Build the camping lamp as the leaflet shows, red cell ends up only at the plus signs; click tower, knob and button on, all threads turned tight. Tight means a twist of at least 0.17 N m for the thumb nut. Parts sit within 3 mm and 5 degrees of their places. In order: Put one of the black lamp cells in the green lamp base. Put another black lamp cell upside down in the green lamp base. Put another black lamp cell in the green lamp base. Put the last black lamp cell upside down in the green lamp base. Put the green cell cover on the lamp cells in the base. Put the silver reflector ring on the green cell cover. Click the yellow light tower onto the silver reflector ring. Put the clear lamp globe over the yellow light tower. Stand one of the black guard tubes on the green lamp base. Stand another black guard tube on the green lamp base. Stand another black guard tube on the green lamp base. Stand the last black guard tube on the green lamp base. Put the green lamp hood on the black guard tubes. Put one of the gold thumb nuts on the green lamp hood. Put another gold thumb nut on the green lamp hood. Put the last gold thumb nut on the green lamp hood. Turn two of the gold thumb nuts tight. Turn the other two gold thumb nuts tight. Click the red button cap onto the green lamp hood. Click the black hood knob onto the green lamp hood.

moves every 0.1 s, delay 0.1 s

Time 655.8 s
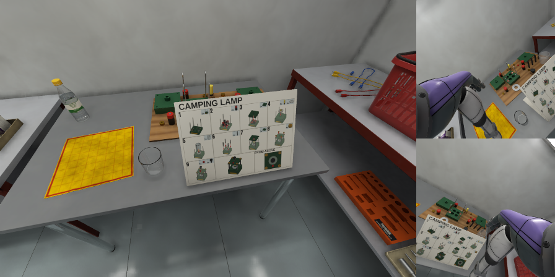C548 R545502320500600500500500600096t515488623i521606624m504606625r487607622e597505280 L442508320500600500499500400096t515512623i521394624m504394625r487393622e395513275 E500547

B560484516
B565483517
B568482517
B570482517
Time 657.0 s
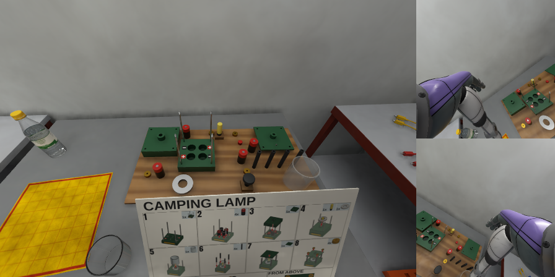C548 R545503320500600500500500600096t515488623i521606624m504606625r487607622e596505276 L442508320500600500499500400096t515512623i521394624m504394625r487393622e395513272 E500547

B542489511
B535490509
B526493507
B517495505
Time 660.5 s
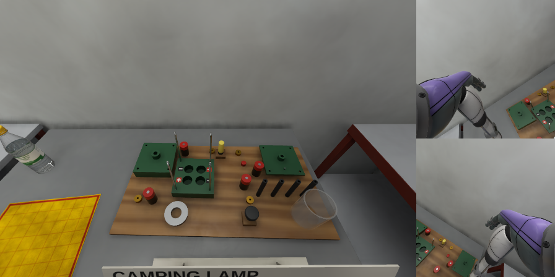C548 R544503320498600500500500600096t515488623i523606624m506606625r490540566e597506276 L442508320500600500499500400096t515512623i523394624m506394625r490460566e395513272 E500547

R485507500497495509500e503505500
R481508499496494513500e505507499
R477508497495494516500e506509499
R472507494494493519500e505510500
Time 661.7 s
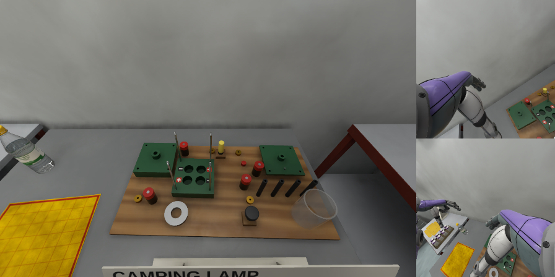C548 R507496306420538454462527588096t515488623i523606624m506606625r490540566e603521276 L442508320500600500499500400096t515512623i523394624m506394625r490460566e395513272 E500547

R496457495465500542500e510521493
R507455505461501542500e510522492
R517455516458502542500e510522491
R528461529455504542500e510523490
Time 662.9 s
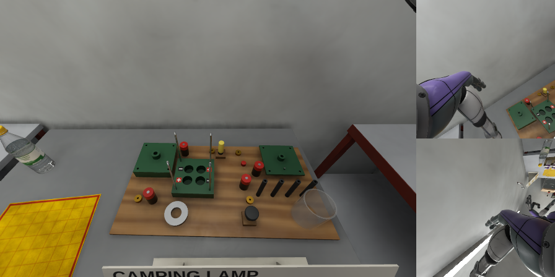C548 R546483352500427568410529531096t515488623i523606624m506606625r490540566e614542263 L442508320500600500499500400096t515512623i523394624m506394625r490460566e395513272 E500547

R537594541439513537500e499501502
R531593527441514537500e496498506
R523592514442516538500e495497508
R515582501446518537500e493495511
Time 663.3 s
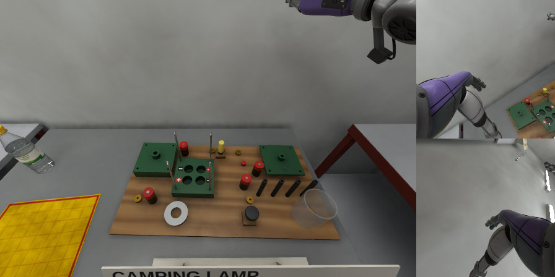C548 R563529368535524591407502536096t515488623i523606624m506606625r490540566e613542264 L442507320500600500499500400096t515512623i523394624m506394625r490460566e395512272 E500547

R508574491447520536500e491494514
R502562482450520533500e491496513
R497549475452521530500e490494514
R493536472456521526500e491494512
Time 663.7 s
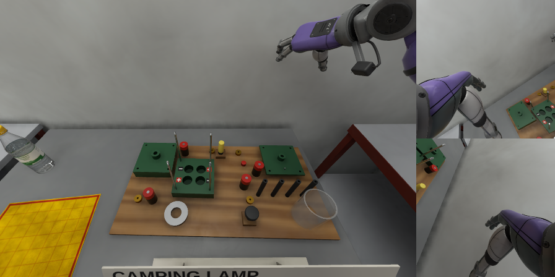C548 R564558360525589538423495564096t515488623i523606624m506606625r490540566e610540269 L442508320500600500499500400096t515512623i523394624m506394625r490460566e395513272 E500547

R490526469458520523500e491494512
R489515470462517518500e491495511
R489508471465516515500e491495511
R490502474469514512500e493495508
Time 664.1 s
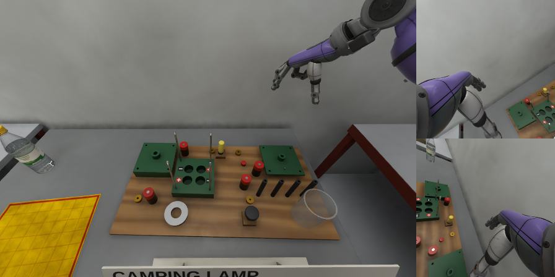C548 R559567345500598480441516579096t515488623i523606624m506606625r490540566e606538274 L442508320500600500499500400096t515512623i523394624m506394625r490460566e395513272 E500547

R491498477472512510500e494496506
R492495481476510508500e494497506
R494494484479508507500e495496505
R496494487483506505500
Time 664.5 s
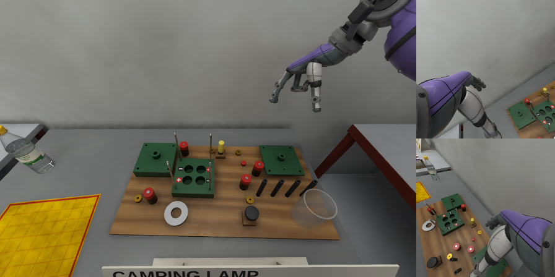C548 R555565336484585450449536578096t515488623i523606624m506606625r490540566e604536276 L442508320500600500499500400096t515512623i523394624m506394625r490460566e395513272 E500547

R496494490487504503500
R497496494491503502500
R499498496495502501500
hold
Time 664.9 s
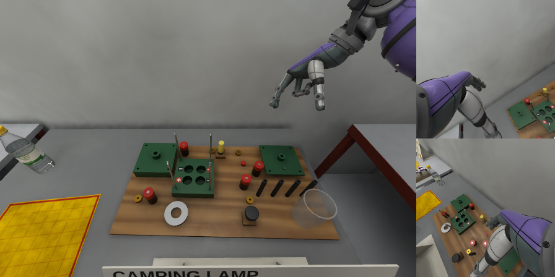C548 R553563331477574437452547574096t515488623i523606624m506606625r490540566e603536278 L442508320500600500499500400096t515512623i523394624m506394625r490460566e395513272 E500547

hold
hold
Rt500503501i500494501m500497500 L499510505497502498500t500497501i500506501m500503500e496504497
Rt500508501i500489501m500492500 L499522511493505496500t500492501i500511501m500508500e493506494
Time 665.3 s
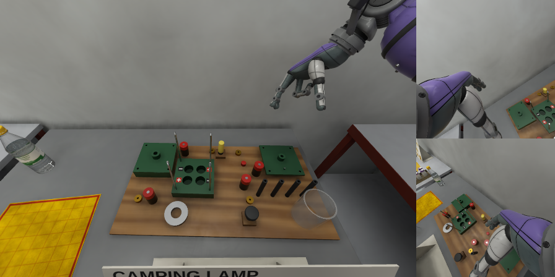C548 R554563331477574437452547574096t515488623i523605624m506606625r490540566e603536277 L442508320500600500499500400096t515512623i523395624m506394625r490460566e394513272 E500547

Rt500512501i500486501m500488500 L497536519488508493500t500488501i501514501m500512500e491510493
Rt500512500i501488500m500488500 L497544524485510490500t500488500i501512500m500512500e494517499
Rt500511500i501489500m500488500 L496552527483511489500t500489500i500511500m500512500e498523505
Rt500512500i500490500m500488500 L497557529482512488500t500488500i500510500m500512500
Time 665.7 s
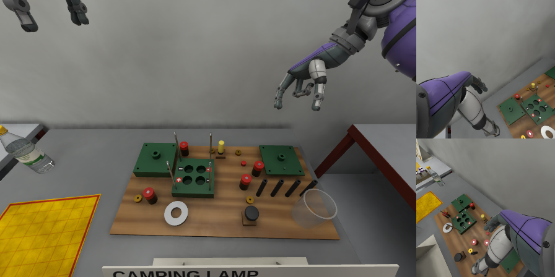C548 R554563331477574437452547574074t515502624i524588626m506593625r490540566e603536278 L442524328510598480486482403074t515499624i524412626m506408625r490460566e392520272 E500547

R500500501t500507500i500495500m500489500 L498557529483512488500t500493500i500505500m500511500
Rt500505500i500496500m500495500 L498557529483512488500t500495500i500504500m500505500
Rt500504500m500497500 L497555528483511489500t500496500m500503500
Rt500507500i500496500m500497500r500500499 L498551526484510490500t500493500i500504500m500502500r500500499
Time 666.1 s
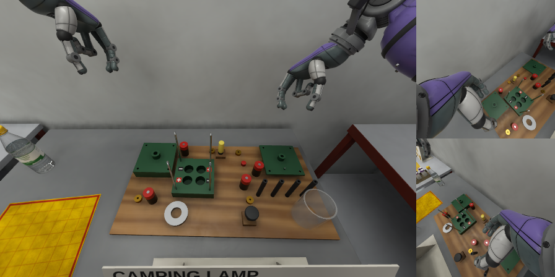C548 R554562331477574437452547574054t515511624i524580626m506581625r490540566e603536278 L441549340521584450462460416054t515489624i524420626m506419625r490460566e399530280 E500547

Rt500501500i500499500m500499500 L499542520487508492500t500499500i500501500m500501500r500499500
Rt500504500i500498500m500497500 L499529514492506495500t500496500i500502500m500503500r500500499
Rt500499500i500501500m500501500 L499515507496503498500t500501500i500499500m501500500r500500501
Rm500501500r500500501 L500506503
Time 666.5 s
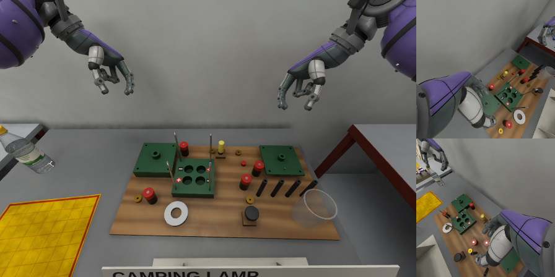C548 R554563331477574437452547574048t515515624i524578626m506579625r490540566e603536277 L441562346523574437451453427048t515485624i524422626m506421625r490460566e410534288 E500547

Lm500499500
hold
hold
hold
hold
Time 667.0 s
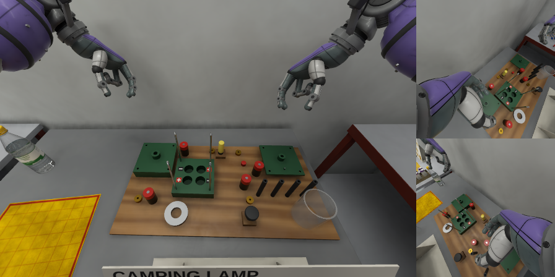C548 R554563331477574437452547574051t515514624i524579626m506580625r490540566e603536278 L441563346522574437451452427051t515486624i524421626m506420625r490460567e410534289 E500547

R497517498507495500500 L510513502506502501500
R493535497514490499500 L522528504513505502500
R492550497520487498500e514518483 L532541504517507504500e487522489
R491556497523485498500 L535546505520507504500
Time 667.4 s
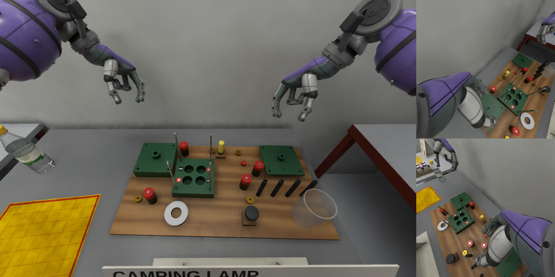C548 R552575331485584449444535575051t515514624i524579626m506580625r490540566e606541274 L448573348516584448448462423051t515486624i524421626m506420625r490460567e407540286 E500547

R490561495525483498500 L538549506522507504500
R490561495525483498500 L538549506522507504500
R490561495525483498500 L539550506522507505500
R491559495524484499500e508520481 L537550505521507504500
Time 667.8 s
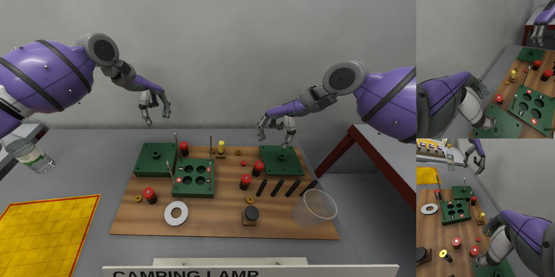C548 R548601330497598479427512567051t515514624i524579626m506580625r490540566e611551265 L464594351506597475442483421051t515486624i524421626m506420625r490460567e405551283 E500547

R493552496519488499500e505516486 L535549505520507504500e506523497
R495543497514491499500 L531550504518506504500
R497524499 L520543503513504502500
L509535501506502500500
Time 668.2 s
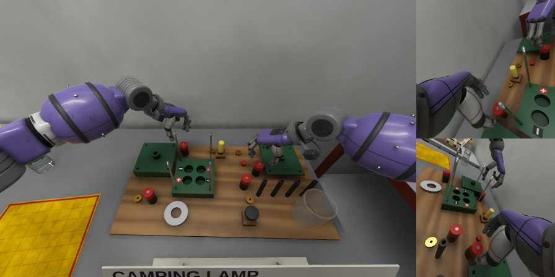C548 R546618330500600500419500558051t515514624i524579626m506580625r490540566e612556261 L476615354500600499435499424051t515486624i524421626m506420625r490460567e409560282 E500547

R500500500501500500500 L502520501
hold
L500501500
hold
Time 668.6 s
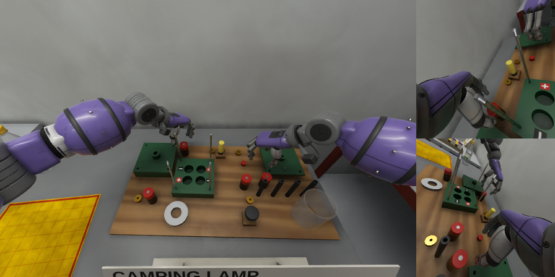C548 R546618330500600500418500558051t515514624i524579626m506580625r490540566e612556261 L476618354500600500435500424051t515486624i524421626m506420625r490460567e410563282 E500547

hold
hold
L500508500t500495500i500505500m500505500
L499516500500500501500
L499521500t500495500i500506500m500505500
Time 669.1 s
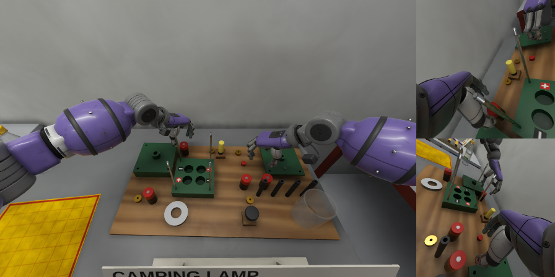C548 R546618330500600500419500558051t515514624i524579626m506580625r490540566e612556261 L476622354500600500435500424044t515483624i524424626m506424625r490460567e410564282 E500547

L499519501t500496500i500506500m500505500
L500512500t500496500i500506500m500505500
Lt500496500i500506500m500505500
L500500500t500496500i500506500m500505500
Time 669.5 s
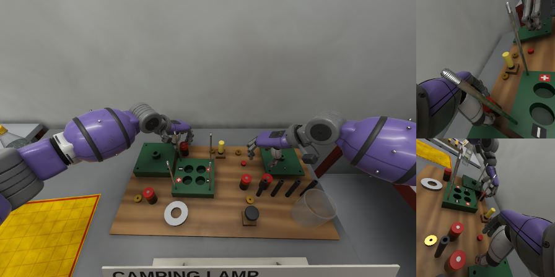C548 R546618330500600500419500558051t515514624i524579626m506580625r490540566e612556261 L476627354499600500435499424034t515479624i524431626m506429625r490460567e411566281 E500547

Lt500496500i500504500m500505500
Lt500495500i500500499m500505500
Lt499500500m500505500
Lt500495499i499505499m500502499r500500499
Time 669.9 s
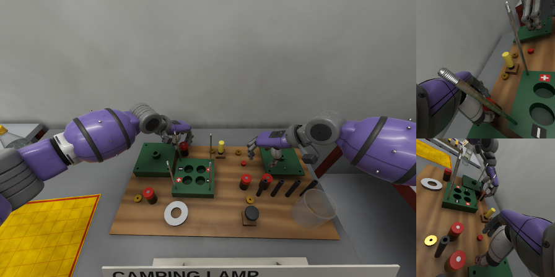C548 R546618330500600500419500558051t515514624i524579626m506580625r490540566e612556261 L476627354499600500435500424028t515477625i524433625m506435626r490460567e411566281 E500547

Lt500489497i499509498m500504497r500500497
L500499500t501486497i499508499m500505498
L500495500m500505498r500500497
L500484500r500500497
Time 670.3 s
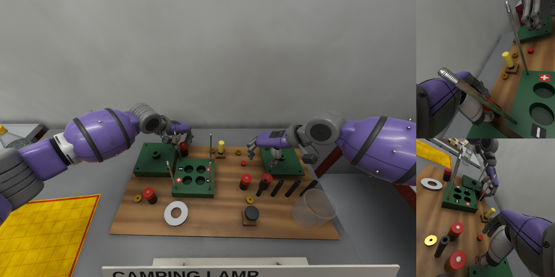C548 R546618330500600500419500558051t515514624i524579626m506580625r490540566e612556261 L476626354499600500435499424026t515476624i524434626m506435625r490460564e411566281 E500547

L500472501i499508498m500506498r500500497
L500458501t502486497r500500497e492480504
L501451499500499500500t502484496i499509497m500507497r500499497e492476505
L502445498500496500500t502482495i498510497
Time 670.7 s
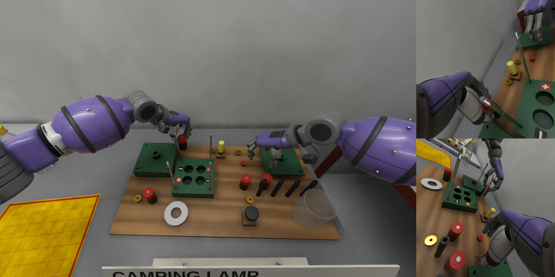C548 R546618330500600500419500558051t515514624i524579626m506580625r490540566e612556261 L476608354499600500436500423026t515475624i524435625m506435625r490459559e408559282 E500547

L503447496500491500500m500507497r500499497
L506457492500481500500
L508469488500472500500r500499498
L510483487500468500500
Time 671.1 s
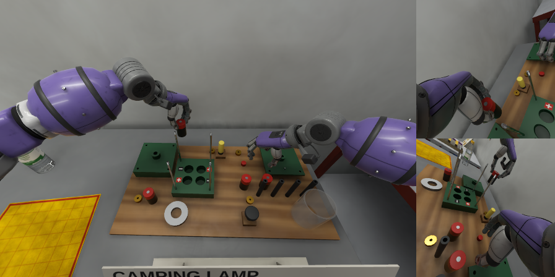C548 R546618330500600500419500558051t515514624i524579626m506580625r490540566e612556261 L478593351499600500457500410025t515475624i524435625m506435625r490458557e407553284 E500547

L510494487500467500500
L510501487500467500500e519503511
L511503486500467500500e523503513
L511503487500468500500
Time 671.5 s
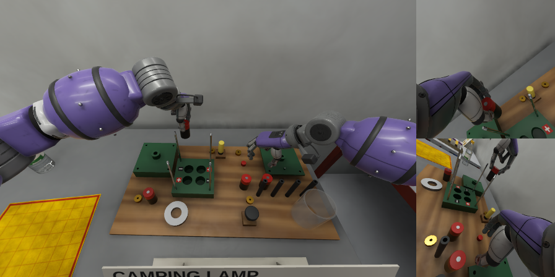C548 R546618330500600500419500558051t515514624i524579626m506580625r490540566e612556261 L482592345500600500503500400025t515475624i524435625m506435625r490458556e414554288 E500547

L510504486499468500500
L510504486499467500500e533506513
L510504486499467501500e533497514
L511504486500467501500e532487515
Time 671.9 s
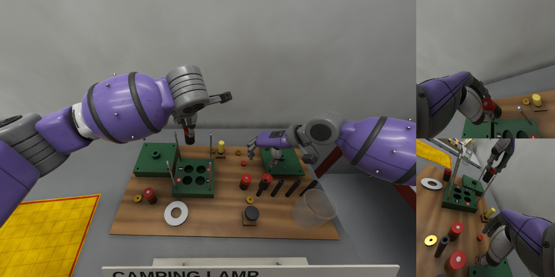C548 R546618330500600500419500558051t515514624i524579626m506580625r490540566e612556261 L486593339500600500553500415025t515475624i524435625m506435625r490458556e427556293 E500547

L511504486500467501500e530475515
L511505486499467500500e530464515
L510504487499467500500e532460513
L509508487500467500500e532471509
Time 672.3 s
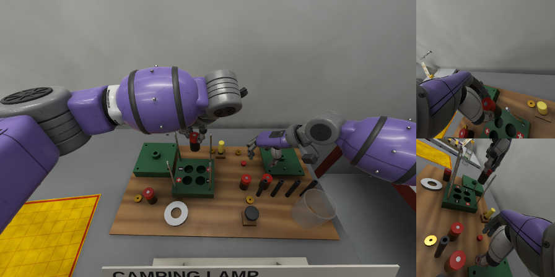C548 R546618330500600500419500558051t515514624i524579626m506580625r490540566e612556261 L490595334500600500583500444025t515475624i524435625m506435625r490458556e439543299 E500547

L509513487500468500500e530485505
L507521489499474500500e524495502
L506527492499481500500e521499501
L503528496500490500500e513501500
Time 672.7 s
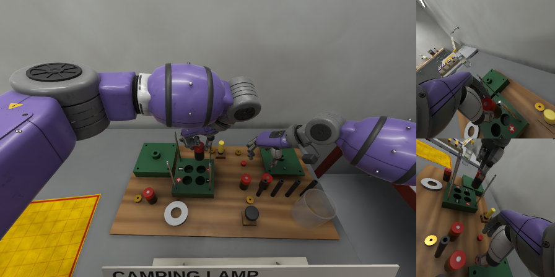C548 R546618330500600500419500558051t515514624i524579626m506580625r490540566e612556261 L493603329500600500598500479025t515475624i524435625m506435625r490458556e450540300 E500547

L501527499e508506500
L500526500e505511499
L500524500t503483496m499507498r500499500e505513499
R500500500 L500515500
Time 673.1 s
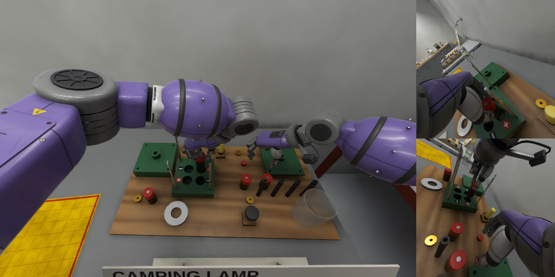C548 R546618330500600500419500558051t515514624i524579626m506580625r490540566e612556261 L494614329500600500598500482025t515475624i524435625m506435625r490457556e453543300 E500547

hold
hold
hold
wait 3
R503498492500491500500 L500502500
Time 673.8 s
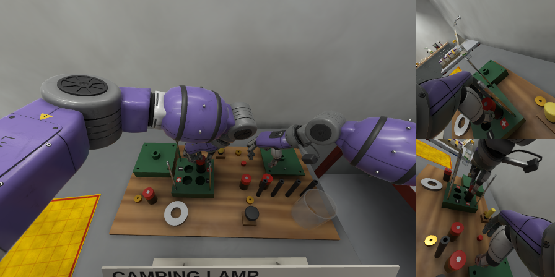C548 R546618330500600500419500558051t515514624i524579626m506580625r490540566e612556261 L494616329500600500598500482025t516475624i524435626m506435625r490457556e453544300 E500547

R505497483500481500500 L500504499501500501500
R508496477500473500500 L500505499
R508497474500471500500 L500504499501500500500
R507501477499474501500 L500505500
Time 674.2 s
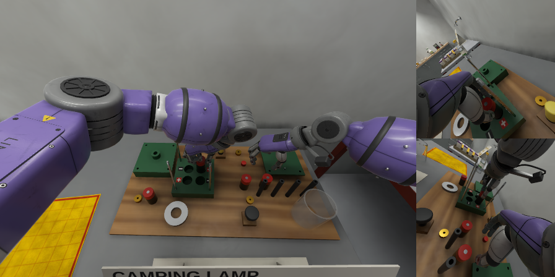C548 R548617323500600501405500532051t515514624i524579626m506580625r490540566e614555258 L493617329499600501598501482025t516475624i524435625m506435625r490457556e453545300 E500547

R505506483499481501500 L500505500
R503505491499489500500 L500508500
R501502497 L500511500
L500513500t501483496i499511497m500506498
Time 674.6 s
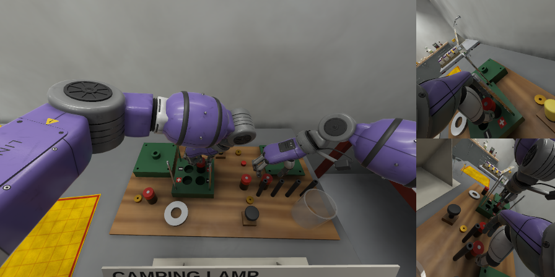C548 R550618317500600500400500509051t515514624i524579626m506580625r490540566e614556258 L493621329500600502598501482025t516475624i524435626m506435625r490457556e454547299 E500547

R500500500500500500500 L500512500
L500508500
hold
hold
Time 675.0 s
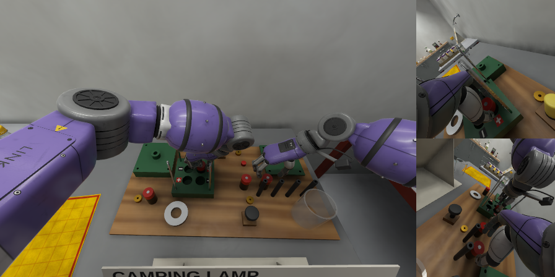C548 R550618317500600500400500509051t515514624i524579626m506580625r490540566e614556258 L494625329500600502598501482025t515475624i524435626m506435625r490457556e455550299 E500547

hold
R500508500t500505500i500495500m500495500 Lt501491498i499505499m500503499
R501516500 L500499500t501500500i500501500m500501500
R501521500t500505500i500494500m500495500 Lt500501500i500499500m500499500
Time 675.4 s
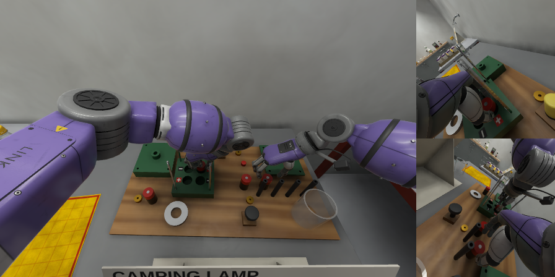C548 R550622317500600500400500509044t515517624i524576626m506576625r490540566e613557258 L494625329500600502598501482027t515476625i525434626m506435626r490457556e455549299 E500547

R500518500500500499500t500504500i500494500m500495500 L500496500t500501500i500498500m500498500
R499511499t500504500i500494500m500495500 L500485500t500501500i500498500m500497500
R500504500t500504500i500494500m500495500 L500472500t500502500i500497500m500497500
Rt500504500i500494500m500495500 L498460501501501495500t500507500i500491500m500491500r500502504e483474504
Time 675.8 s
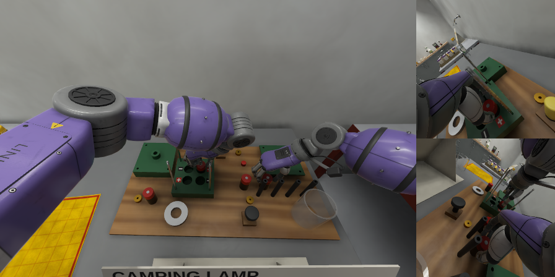C548 R550627317500600500400500509031t515522624i524568626m506570625r490540566e612559258 L494617329500600502598500482033t515479625i525431626m506431626r490457556e453546300 E500547

R500500500t500504500i500494500m500495500 L495452502502501489500t500510500i499488500m500488500r500501505e467468502
Rt500504500i500499500m500495500 L491450503503502480500t500506500r500501505e450470498
Rt499500500m500495500 L489453503504503473500r500501505
Rt500505499i499495499m500498499r500500499 L488458504504504469500r500501504
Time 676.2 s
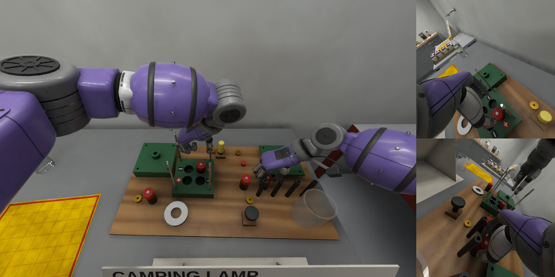C548 R550627317500600500400500509028t515523625i524566626m506566626r490540566e612559258 L492599330525597506595477478051t515486625i524420626m506420626r490459562e434535299 E500547

Rt501511497i499492498m500496498r500500497 L488462505505504468500r500501504
R500499500t501515497i499492498m500495498 L488467505505504469500
R500495500t501514497m500495498r500500497 L488468504505504468500e443504467
R500483500t501514497i499492498m500494498r500500497 L489469504505504468500e448506464
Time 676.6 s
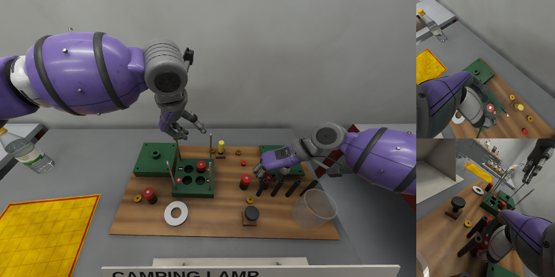C548 R550626317500600500400500509026t515524624i524565626m506566625r490540563e612559258 L488582332570571510570436469051t515486625i524420626m506420626r490460566e409535288 E500547

R500471501 L489468505505504468500
R497458502500501503500t501514497r500500497 L489469505505504468500
R492450504499502506500t502516496i498491497m500493497e505483501 L490469505505504468500
R485448507497504511500t502518495i498490497m500492497r500501497e502486504 L491470505505504468500
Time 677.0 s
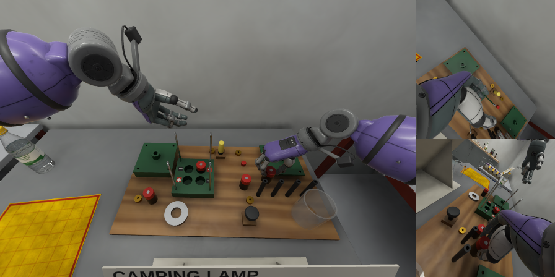C548 R548610318496600500401496511026t515524624i524564626m506566625r490540560e615554258 L485568334592537509538416462051t515486625i524420626m506420626r490460566e392540273 E500547

R477449511496505516500t502519495r500501497e498493507 L491471506505504469500
R473450513495506520500e496499508 L492471506505504468500
R471452514495507521500r500501498e495501509 L492471506505504468500
R470451514495508521500e494502509 L493471506505504469500
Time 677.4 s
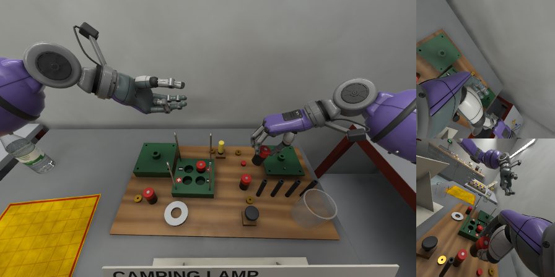C548 R537589322470595495406472520025t515525624i524564626m506565625r490541557e613552261 L482554336600493504496411454051t515486625i524420626m506420626r490460566e386546264 E500547

R471452514496507521500e493502509 L494474506505503472500
R470452514496507522500 L496479505504502476500
R471454513495507521500 L497486504502502483500
R471453513495508521500 L499493502501502490500
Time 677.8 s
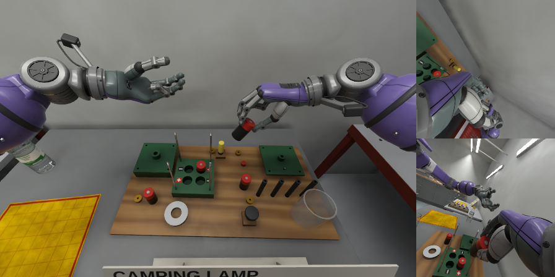C548 R523568328443582494421447532025t515525624i524564626m506565625r490542556e610554265 L480543338592461500466420450051t515486625i524420626m506420626r490460566e387554262 E500547

R470453513496508521500
R470454512496507521500e489505512
R470454512495507521500e488504514
R472458512496507519500e487505513
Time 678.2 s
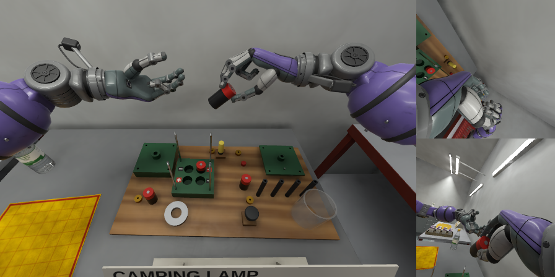C548 R510548334421561496444430543025t515525624i524564626m506565625r490542556e605555271 L480543338591458499463422450051t515486625i524420626m506420626r490460566e388556262 E500547

R474461510497506518500e486506513
R480469508497505514500e488505510
R486479505498504510500e491504507
R494489503499502505500
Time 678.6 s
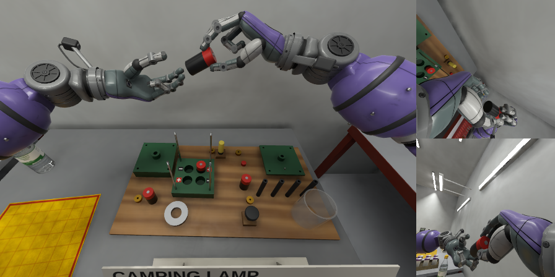C548 R501534337410544500462422550025t515525624i524564626m506565625r490542556e600557275 L480543338591458499463422450051t515486625i524420626m506420626r490460566e388556262 E500547

R498497501
hold
hold
Rt503518495r500501500
hold
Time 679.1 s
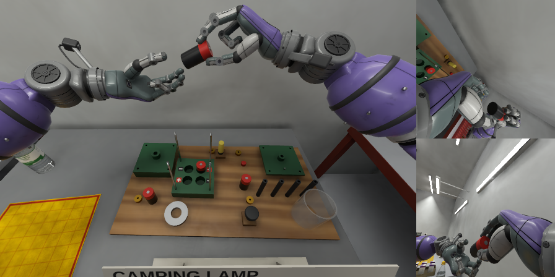C548 R500533338409542500463422550025t515525624i524564626m506565625r490542556e600557276 L480543338591458499463422450051t515486625i524420626m506420626r490460566e388556262 E500547

hold
L509496500500500499500t500495500i500506500m501506500
L517493500
L522492500500501498500t500495500i500506500m500506500
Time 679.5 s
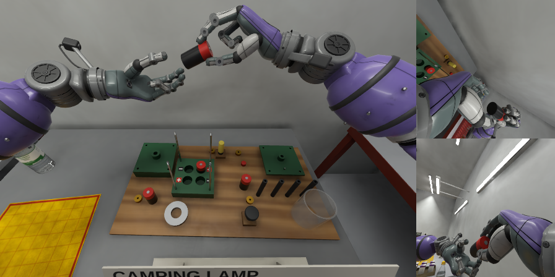C548 R500533338409543500463422550025t516524624i524564626m506565625r490543556e600557276 L482542338590457499462422450046t515484625i524423626m506423626r490460566e389556264 E500547

L521493500500501498500t500495500i500507500m500506500
L513496500t500495500i500507500m500506500
Lt500496500i500507500m500506500
L500500499t500495500i500507500m500506500
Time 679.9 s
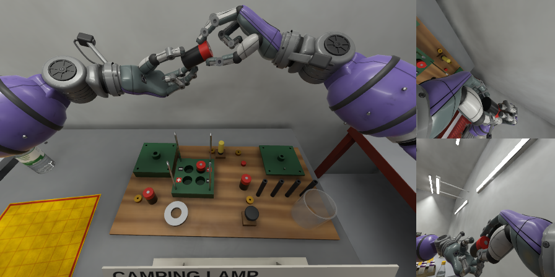C548 R500533338409542500463422550025t516524624i524564626m506565625r490543556e600557275 L489540338589455498460423451032t515478625i524431626m506431626r490460566e391556267 E500547

Lt500495499i500507499m500506499
Lt500496499i500504499m500502499
Lt500489498i499505498m500504498r500500498
Lt501483496i498508497m499507497r500500497
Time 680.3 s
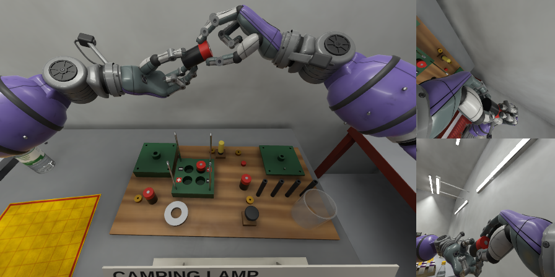C548 R500533338409542500463422550025t516524624i524564626m506565625r490543556e600557275 L489540337589455498460423451027t515477625i524435626m506434626r490460566e391556267 E500547

Lt501481495i498509497m499508497r500500497
Lt502481495i498510497m500509497r500500497
Li499511497m500509497r500500497
Rt501514497i499492498m500495498 Lr500500497
